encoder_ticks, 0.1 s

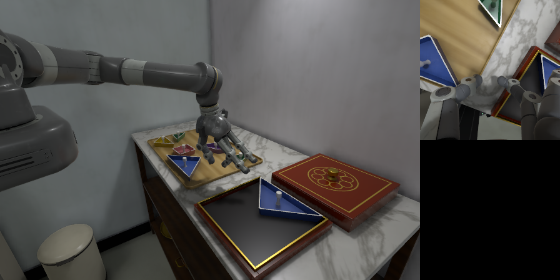R joints -54 94 -81 117 75 96 -15, 559 -55 894, 13 -2 -99, 18 -98 4, 31, tips 0 -28 176, 30 122 159, 0 26 179, -30 122 159. Torso joints 862. Camera 86 -511 1241, 64 67 -38, 70 -71 -5
1439,3119,1124,3383,2901,3137,1878,31,0,-28,176,30,122,159,0,26,179,-30,122,159,862

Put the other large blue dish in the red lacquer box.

1380,3103,1130,3376,2869,3137,1852,31,0,-28,176,30,126,156,0,27,178,-30,126,156,862
